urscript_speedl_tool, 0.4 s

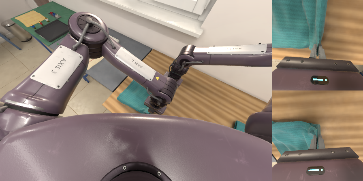R 220 575 306, -1 100 0, 81 1 -59, 5. L 100 575 141, -1 100 0, 81 1 -59, 7. Base. Camera 665, 0 90 44, 100 0 0

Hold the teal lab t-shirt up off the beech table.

speedl(in_tool([0.001, 0.061, 0.063, 0.00, 0.00, 0.00]), a=5) # right
rq_move(255) # right
speedl(in_tool([-0.001, 0.063, 0.065, 0.00, 0.00, 0.00]), a=5) # left
rq_move(243) # left
set_base([0.000, 0.000, 0.000])
